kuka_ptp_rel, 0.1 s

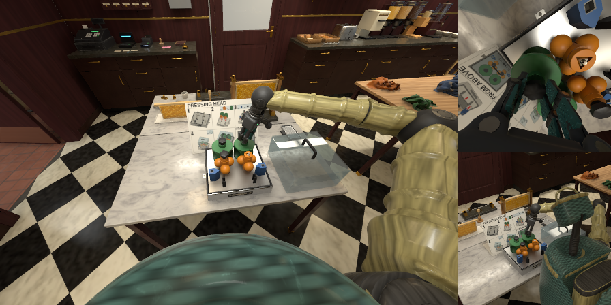R joints 94 51 87 116 88 76 -160, 701 -146 194, 17 18 -97, -71 70 1, 35. Torso joints 630. Base. Camera 129 -8 699, 68 -7 -73, -10 -100 0

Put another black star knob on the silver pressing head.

PTP_REL {A1 0.37, A2 -0.31, A3 -0.40, A4 0.32, A5 -0.99, A6 0.54, A7 7.16}
GRIP(0.0)
